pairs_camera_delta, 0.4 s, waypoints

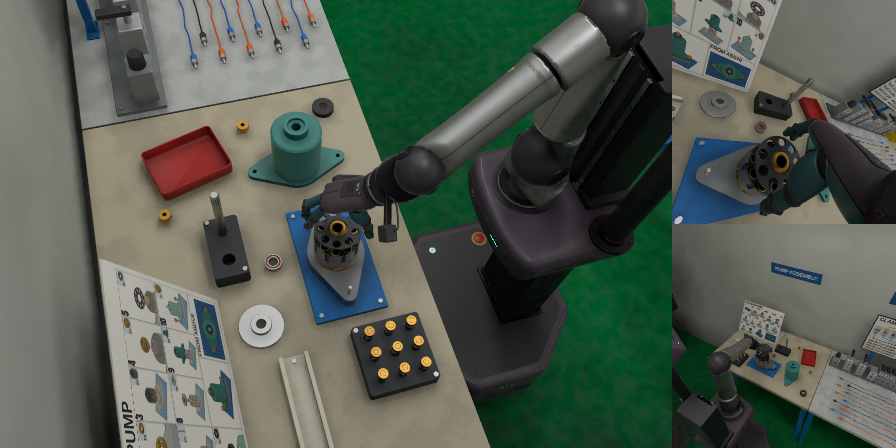R 6 6 1183, -4 48 88, -98 -21 6, 96, tips 15 -10 123, 23 104 125, 6 106 125, -10 42 58, -22 40 53. Base. Camera 2022, 4 -49 -87

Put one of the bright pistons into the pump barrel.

position x=+0 y=-2 z=-4 thumb thumb_x=+0 thumb_y=-1 thumb_z=+1 index index_x=+0 index_y=+0 index_z=+0 middle middle_x=+0 middle_y=-2 middle_z=+0 ring ring_x=+0 ring_y=-2 ring_z=+6 little little_x=+1 little_y=-2 little_z=+6 | base forward=+0 left=+0 turn_left=+0.0
